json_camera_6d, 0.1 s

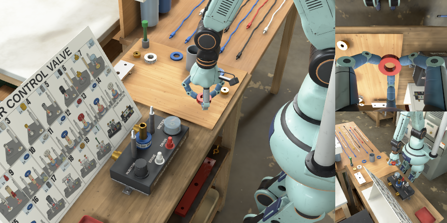R 110 -34 1431, -1 71 70, -84 37 -39, 40, tips 0 -31 133, 23 13 132, -23 13 132. Base. Camera 1067, 1 -71 -71
{"arm": {"position": [0.110, -0.034, 1.431], "rotation": [0.542, 0.596, -0.593, -0.841, 0.375, -0.391], "gripper": 0.040, "thumb": [0.000, -0.031, 0.133], "index": [0.023, 0.013, 0.132], "middle": [-0.023, 0.013, 0.132]}, "base": [0.000, 0.000, 0.000]}

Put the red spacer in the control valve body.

{"arm": {"position": [0.078, -0.038, 1.389], "rotation": [0.543, 0.592, -0.596, -0.840, 0.374, -0.393], "gripper": 0.025, "thumb": [0.000, -0.026, 0.131], "index": [0.015, 0.009, 0.128], "middle": [-0.015, 0.009, 0.128]}, "base": [0.000, 0.000, 0.000]}
